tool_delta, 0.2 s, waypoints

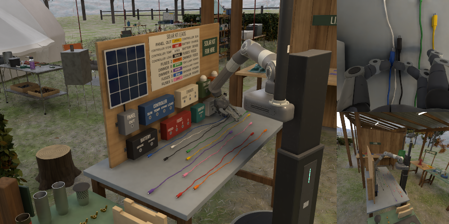R 402 838 2228, 36 90 25, 76 -13 -63, 5, tips 0 -18 159, 30 97 176, 0 11 160, -30 101 173. Base. Camera 851, -1 33 94, 100 4 0

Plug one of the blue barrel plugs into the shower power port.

R499499502502501501503t500497500i500500500m500502500r500500501 B500500500
